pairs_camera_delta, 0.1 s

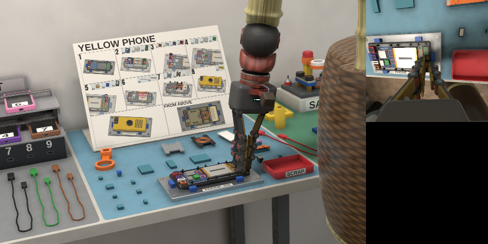R 136 87 1361, -10 95 28, 95 0 33, 8. Base. Camera 1386, -7 -94 -33

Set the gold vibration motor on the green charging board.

position x=+0 y=-1 z=+1 rotation rx=+0.3 ry=-0.1 rz=+0.3 grip=+7 | base forward=+0 left=+0 turn_left=+0.0
